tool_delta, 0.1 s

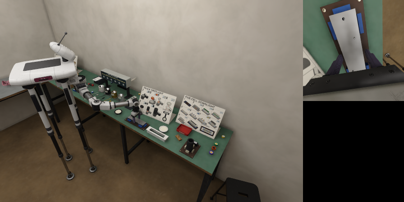R -154 1207 1390, 0 100 -1, -60 0 -80, 68. Base. Camera 1247, 0 57 82, 100 0 0

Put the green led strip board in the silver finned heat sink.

R499500478 B500500500
